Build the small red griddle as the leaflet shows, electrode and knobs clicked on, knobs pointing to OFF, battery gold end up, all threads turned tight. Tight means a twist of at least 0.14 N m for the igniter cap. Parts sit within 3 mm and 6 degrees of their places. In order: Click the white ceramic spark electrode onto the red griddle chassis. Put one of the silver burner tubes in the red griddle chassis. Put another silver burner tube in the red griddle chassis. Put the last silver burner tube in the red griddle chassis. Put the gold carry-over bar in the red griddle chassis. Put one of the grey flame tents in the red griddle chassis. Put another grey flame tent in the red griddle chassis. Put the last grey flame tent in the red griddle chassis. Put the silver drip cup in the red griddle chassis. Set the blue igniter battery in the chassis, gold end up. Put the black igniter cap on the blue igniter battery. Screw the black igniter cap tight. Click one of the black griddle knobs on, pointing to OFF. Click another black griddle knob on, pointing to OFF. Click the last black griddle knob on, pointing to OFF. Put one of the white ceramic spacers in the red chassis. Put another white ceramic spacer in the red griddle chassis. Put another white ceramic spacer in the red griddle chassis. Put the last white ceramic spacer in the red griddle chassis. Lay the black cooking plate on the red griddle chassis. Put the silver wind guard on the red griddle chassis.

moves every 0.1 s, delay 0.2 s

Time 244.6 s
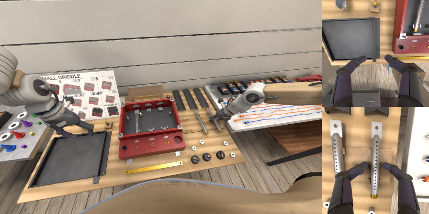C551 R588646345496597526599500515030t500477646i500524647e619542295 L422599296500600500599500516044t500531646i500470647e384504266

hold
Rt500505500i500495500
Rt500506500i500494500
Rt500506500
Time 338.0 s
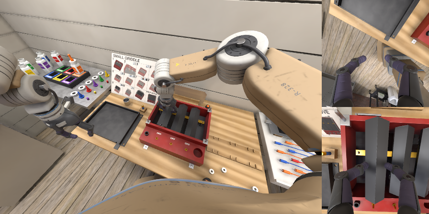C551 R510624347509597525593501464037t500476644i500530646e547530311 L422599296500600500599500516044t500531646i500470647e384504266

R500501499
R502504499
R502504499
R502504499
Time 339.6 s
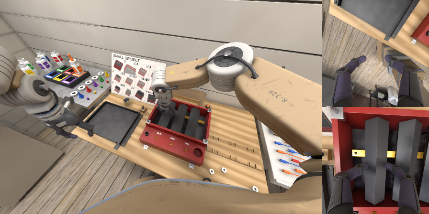C551 R510631347511596524593498463037t500476644i500530646e544535310 L422599296500600500599500516044t500531646i500470647e384504266

hold
hold
hold
hold
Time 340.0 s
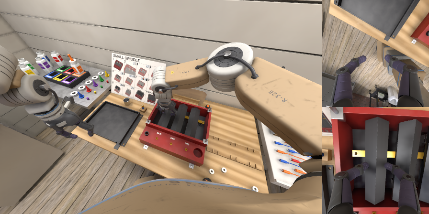C551 R510631347512596524593498463037t500476644i500530646e544535310 L422599296500600500599500516044t500531646i500470647e384504266

hold
Rt500529487i500454476
Rt500513496i500472490
Rt500493501i500498499
Rt500486502i500508501
R501499498t500484502i500511501
hold
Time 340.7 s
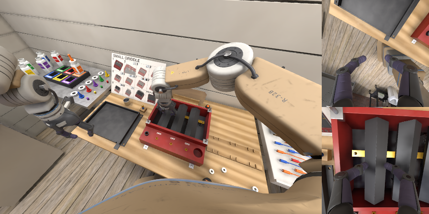C551 R510630347512596524593498463049t500467645i500532646e544535310 L422599296500600500599500516044t500531646i500470647e384504266

Rt500497500i500504500
Rt500501500
R502490499 L493500503501498501500t500506500i500494500
R502474499 L477504510503495501500
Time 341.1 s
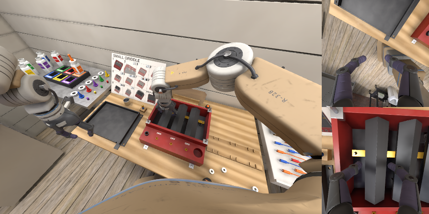C551 R510631347512596524593498463061t500461646i500539647e544535310 L422599296500600500599500516045t500531646i500470647e384504266

R509463494499498500500t500505500i500495500 L462508516504491502500
R521463486496493500500 L452510519505489502500
R534469479494489501500t500505500i500495500 L449510522506488503500e481523490
R542476474493487501500t500501500i500499500 L449510522506489503500e483523491
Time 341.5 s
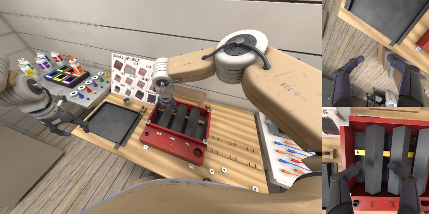C551 R515618344510597522595497469053t500465646i500535647e551526312 L406603303498600505596501528055t500537646i500465647e379508262

R545480472492486501500t500510498i500485497 L449511522506489503500e487520493
R544482472492486501500t500503500i500497500 L448510522506488503500e491518496
R543482472492486501500t500513497i500481495 L448510523506488504500e493520499
R543482472492486501500t500498501i500504501 L448511523506488504500
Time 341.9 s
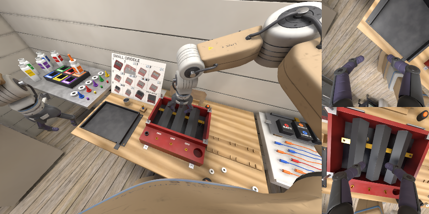C551 R532610333504599515599497488039t500471645i500527646e573517312 L384608313493599512590501544056t500537646i500464647e372516258

R544481472492486501500 L448511523507488504500e498520505
R544482472492486501500 L449510523507488503500e501518508
R539484475492488501500 L454509520506490503500
R532487480493490500500t500499500 L463507517505492503500
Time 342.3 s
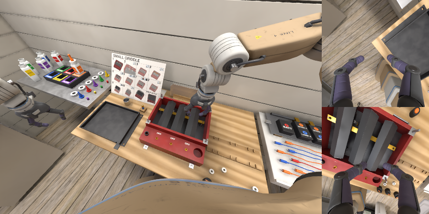C551 R549602322501600506600499508043t500470646i500529646e594512307 L362613322487598517581500558056t500537646i500464647e371524259

R521491486495493500500 L477504511504495502500
R510495493 L490501505
R504498497 L498498501501499501500
hold
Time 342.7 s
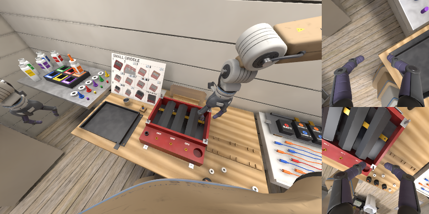C551 R556600318500600500599500516044t500469646i500530646e603511302 L353615326484597520578499563056t500537646i500464647e372527262

hold
B500499497
B499498487
B498495472
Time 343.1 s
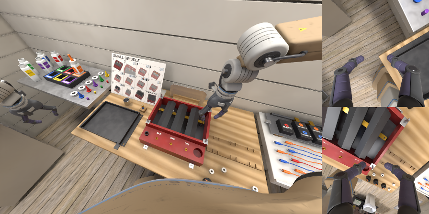C551 R556600318500600500599500516044t500469646i500530646e604511302 L353615327484597520578500563056t500537646i500464647e372527262

B498493457
B497491444
B496489434
B495488428
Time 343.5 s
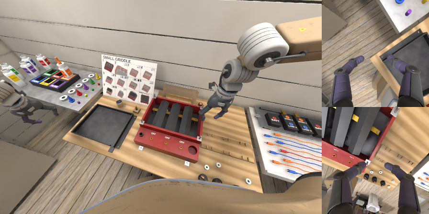C551 R556600318500600500599500516044t500469646i500530646e602511304 L354614327484597520578500563056t500537646i500464647e371527259

B495487421
B495487423
B496487425
B496489433
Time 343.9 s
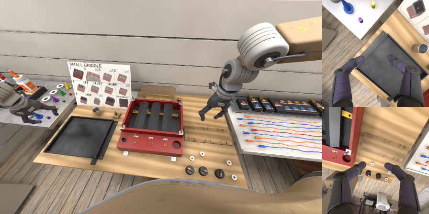C551 R556600317500600500599500516044t500469646i500530646e604511302 L354614327484597520578500563056t500537646i500464647e372527262

B496490440
L500499498 B497492454
B498494467
B499497482
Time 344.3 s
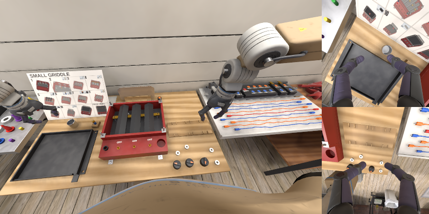C551 R556600317500600500599500516044t500469646i500530646e603511302 L353614326484597520578500563056t500537646i500464647e372527262

hold
hold
hold
hold
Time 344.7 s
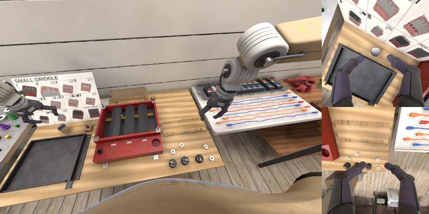C551 R556600318500600500599500516044t500469646i500530646e604511302 L353615327484597520578500563056t500537646i500464647e372527262

hold
L502510499
L502522499
L501533500
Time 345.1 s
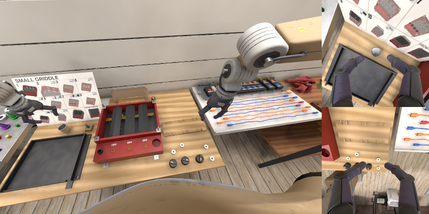C551 R556600318500600500599500516044t500469646i500530646e603511302 L353616327484597520578500563056t500537646i500464647e372528262

L501533500
L502529499
L502521499
L502512499
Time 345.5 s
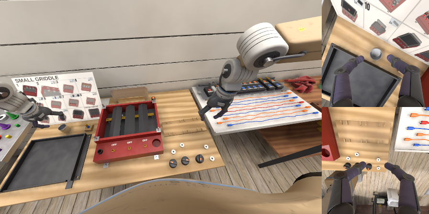C551 R556600318500600500599500516044t500469646i500530646e604511302 L354631327484597520578500563056t500537646i500464647e374535265

L501503499
hold
hold
hold
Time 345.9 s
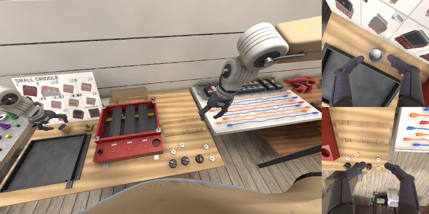C551 R556600318500600500599500516044t500469646i500530646e603511302 L354633327484597520578500563056t500537646i500464647e374537266

hold
hold
L502498499
hold
L502497499
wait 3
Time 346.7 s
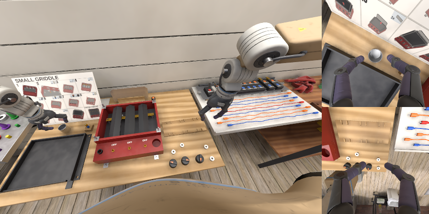C551 R556600318500600500599500516044t500469646i500530646e603511302 L354633327484597520578500563056t500537646i500464647e374537266

L501507498500501500500
L501515498
L501519499
L501517499
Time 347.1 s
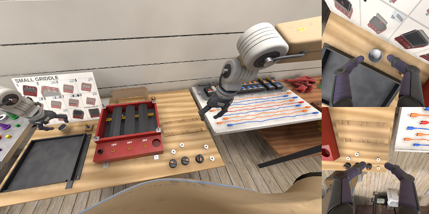C551 R556600318500600500599500516044t500469646i500530646e603511302 L354636327484597520578500562056t500537646i500464647e375539266

L501510498
hold
hold
hold
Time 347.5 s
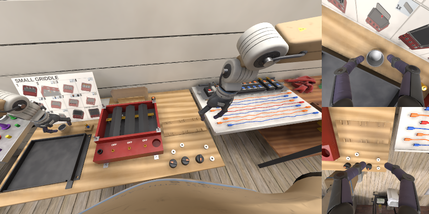C551 R556600318500600500599500516044t500469646i500530646e603511302 L354641327484597520578500562056t500537646i500464647e376543267

L501497500
Lt500495500i500505500
hold
Lt500495500i500505500
Lt500495500i500505500
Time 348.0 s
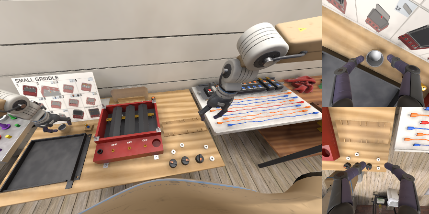C551 R556600318500600500599500516044t500469646i500530646e603511302 L354641327484597520578500562049t500533646i500467647e376542267

Lt500495500i500505500
Lt500495500i500505500
Lt500495500i500505500
Lt500495499i500509498
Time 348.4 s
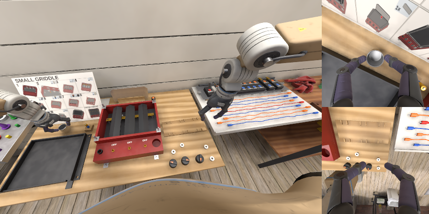C551 R556600318500600500599500516044t500469646i500530646e603511302 L354641327484597520578500562041t500529646i500471647e376542267

Lt500489496i500518494
Lt500484494i500525491
hold
Lt500483495i500525492
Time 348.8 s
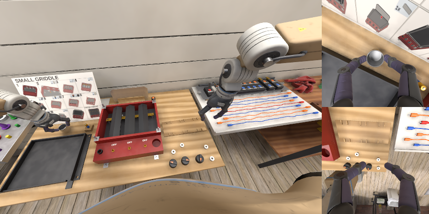C551 R556600318500600500599500516044t500469646i500530646e603511302 L354641327484597520578500562037t500527646i500473646e376542267

hold
hold
L501479499
L501460499e493481495
L502446499
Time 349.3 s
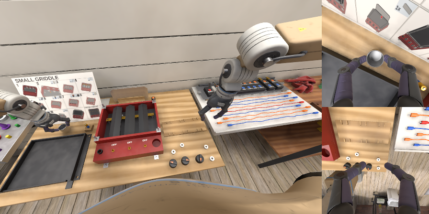C551 R556600318500600500599500516044t500469646i500530646e604511302 L354638327484597520578500562036t500526645i500473646e376541267

L502442498
L506441497
L512444497
L527453495499506500500
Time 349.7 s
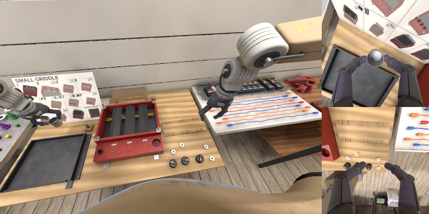C551 R556600318500600500599500516044t500469646i500530646e604511302 L355617327484596521578500562036t500526646i500473646e372529262

L541466491499512500500
L551480489499515500500e500484494
L556491488499515500500
L558498488499515500500
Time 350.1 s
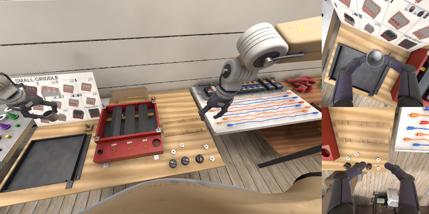C551 R556600318500600500599500516044t500469646i500530646e603511302 L369602325486596523586500551036t500526646i500473646e371521258

L559499489500515500500
L559499489500516499500
L559499488499516499500
L559499487499516499500
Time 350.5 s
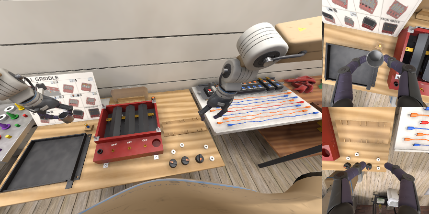C551 R556600318500600500599500516044t500469646i500530646e603511302 L395602320491596525596501529036t500526646i500473646e372519260

L559499488500515499500
L557499489500515499500e521493522
L558499488499515499500e525492524
L558499488499516499500e529493525
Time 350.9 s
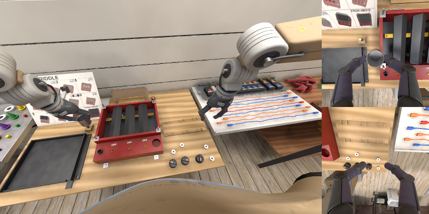C551 R556600318500600500599500516044t500469646i500530646e603511302 L418602316497596526600501508036t500526646i500473646e379517267

L557499488500515499500
L558498489500516500500
L557499488500515500500
L556499489500515499500
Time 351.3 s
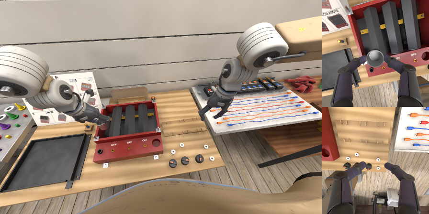C551 R556600318500600500599500516044t500469646i500530646e603511302 L442602312502597526599501486036t500526646i500473646e392514278

L557498488500515499500
L556498489500515499500
L557499488500516500500e546497514
L556499488500516500500
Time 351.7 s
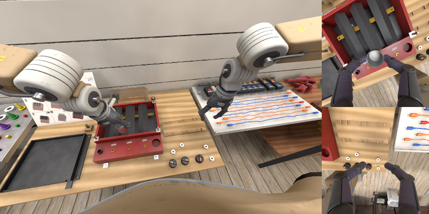C551 R556600318500600500599500516044t500469646i500530646e603511302 L462602308508597525595501469036t500526646i500473646e409513286

L556500488500516499500
L552508490500515499500
L546519491500515499500
L532530493500510499500e527530508
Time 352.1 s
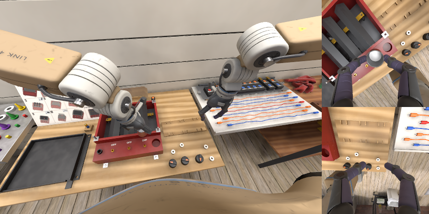C551 R556600318500600500599500516044t500469646i500530646e603511302 L487605304513597522584501446036t500526646i500473646e427514290

L518537495
L506539497
L501533498
L498520498
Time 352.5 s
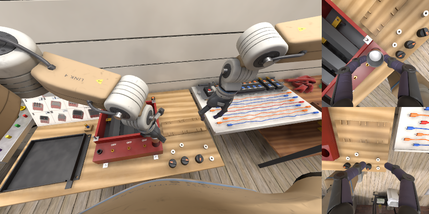C551 R555600318500600500599500516044t500469646i500530646e602511302 L494618302515597521581500441036t500526646i500473646e437526292

hold
hold
hold
hold
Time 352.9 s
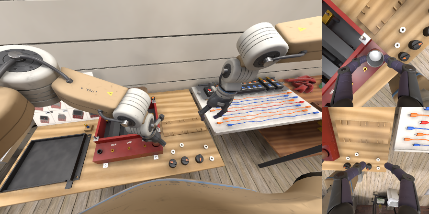C551 R555600318500600500599500516044t500469646i500530646e603511302 L494623302515597521581500441036t500526646i500473646e437530293

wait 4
L498499499
hold
L498499498
hold
hold
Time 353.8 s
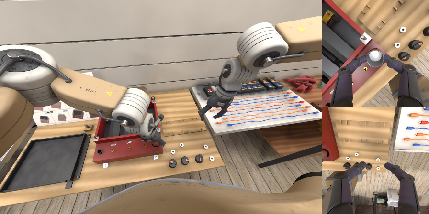C551 R555600318500600500599500516044t500469646i500530646e602511302 L494623302515597521581500441036t500526646i500473646e437530293

L499499499
L499501499
L499503499
L499505499
L499505498
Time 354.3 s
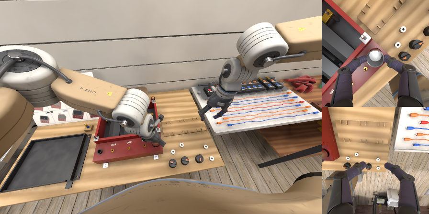C551 R555600318500600500599500516044t500469646i500530646e602511302 L494624302515597521581500441036t500526646i500473646e437531293

L499505498
L499504498
L499505499
L499505499
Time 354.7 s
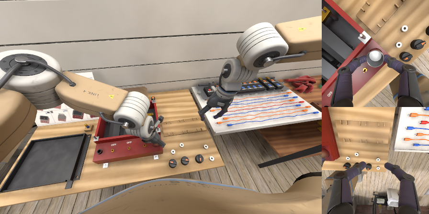C551 R555600318500600500599500516044t500469646i500530646e602511302 L494627302515597521581500441036t500526646i500473646e437532293

L499505499
L499504499
L499504498
L499505498
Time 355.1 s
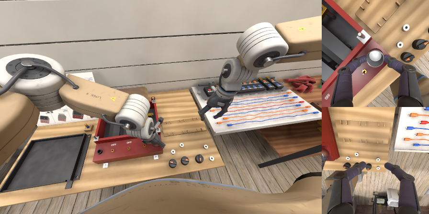C551 R556600318500600500599500516044t500469646i500530646e602511302 L494629302515597521581500441036t500526646i500473646e437534293

L500505498
L500505499
L499504499
L499504499
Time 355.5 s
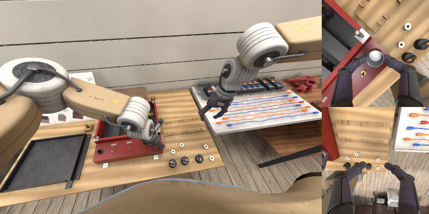C551 R555600318500600500599500516044t500469646i500530646e603511302 L494632302515597521581500441036t500526646i500473646e438536293

L499502499
L499499499
hold
hold
hold
